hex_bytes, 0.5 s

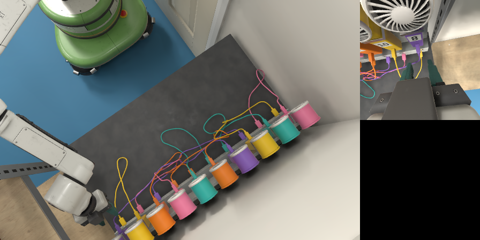R -218 977 -199, 29 86 -41, -82 0 -58, 40. Base. Camera 1124, 0 100 10, 100 0 0

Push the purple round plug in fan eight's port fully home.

5745B73DD800800800940800800800
